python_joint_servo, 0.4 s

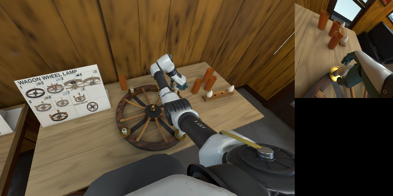R joints 46 8 47 -28 -106 111, 529 -410 911, 3 0 -100, -52 -85 -2, 49, tips 15 15 124, 24 78 125, 7 79 125, -10 40 62, -21 39 57. Torso joints 407. Base. Camera 68 -30 1503, 58 -21 -78, -34 -94 0
arm.servo_j([0.804, 0.140, 0.816, -0.497, -1.849, 1.938])
arm.gripper.move(0.049)
arm.move_thumb(0.015, 0.015, 0.124)
arm.move_index(0.024, 0.078, 0.125)
arm.move_middle(0.007, 0.079, 0.125)
arm.move_ring(-0.010, 0.040, 0.062)
arm.move_little(-0.021, 0.039, 0.057)
torso.move(0.407)
base.move(0.000, 0.000, 0.000)

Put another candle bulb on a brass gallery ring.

arm.servo_j([0.814, 0.146, 0.876, -0.506, -1.908, 1.898])
arm.gripper.move(0.047)
arm.move_thumb(0.015, 0.016, 0.124)
arm.move_middle(0.007, 0.078, 0.125)
arm.move_ring(-0.010, 0.040, 0.065)
arm.move_little(-0.021, 0.039, 0.059)
